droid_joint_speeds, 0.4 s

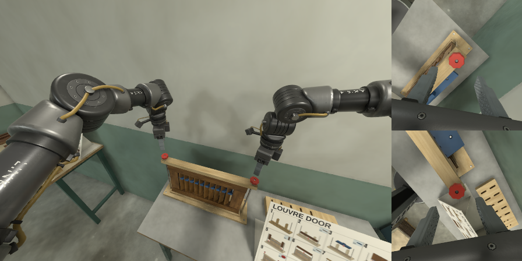R joints 122 43 -120 119 -73 17 118, 466 -308 412, 0 0 -100, 69 -72 0, 60. L joints 111 -5 -133 51 -67 44 -119, 660 103 413, 0 1 -100, 100 7 0, 60. Torso joints 942. Base. Camera 138 -10 836, 82 -9 -56, -11 -99 0

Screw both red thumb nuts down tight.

done
